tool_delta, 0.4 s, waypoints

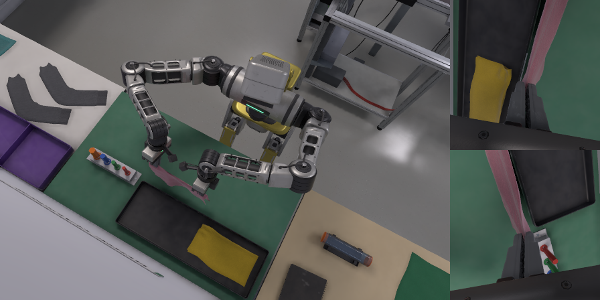R -213 1198 413, -14 96 -24, -52 -28 -80, 2. L -35 1197 303, -13 96 -24, 46 27 85, 3. Base. Camera 1382, 4 93 37, 100 -4 0

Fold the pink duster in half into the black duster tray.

R505602529481501496502 L503404527520500501503 B500500500
